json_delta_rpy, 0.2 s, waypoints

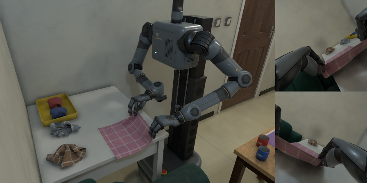R 393 102 850, 57 17 -80, 82 -5 57, 0, tips 8 48 120, 23 39 120, 6 57 129, -13 48 121. L 398 291 850, 55 -20 -81, -81 9 -57, 0, tips 16 -41 124, 24 -51 125, 6 -47 125, -13 -47 121. Base. Camera 861 925 1477, -46 -76 -46, -86 51 0

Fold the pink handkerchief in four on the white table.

{"right": {"position": {"x": 0.9, "y": -0.4, "z": 0.0}, "rotation": {"roll": -0.1, "pitch": 0.2, "yaw": 0.0}, "thumb": {"thumb_x": 13.6, "thumb_y": 29.1, "thumb_z": -16.2}, "index": {"index_x": -0.6, "index_y": -12.4, "index_z": -7.0}, "middle": {"middle_x": 0.0, "middle_y": -21.4, "middle_z": -11.9}, "ring": {"ring_x": 0.4, "ring_y": 0.8, "ring_z": 0.0}}, "left": {"position": {"x": 1.0, "y": -0.3, "z": -0.1}, "rotation": {"roll": 0.1, "pitch": 0.1, "yaw": 0.1}, "grip": 0.01, "thumb": {"thumb_x": 6.9, "thumb_y": -37.9, "thumb_z": -21.6}, "index": {"index_x": -2.0, "index_y": 24.6, "index_z": -12.9}, "middle": {"middle_x": 0.0, "middle_y": 11.7, "middle_z": -6.7}, "ring": {"ring_x": -0.1, "ring_y": -0.7, "ring_z": 0.0}}}
